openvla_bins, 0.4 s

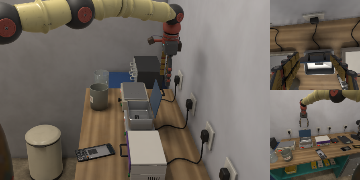R 137 -58 1326, -5 85 52, 3 52 -85, 86. Camera 811, 6 -89 -45

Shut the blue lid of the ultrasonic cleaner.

133 152 142 129 128 128 165
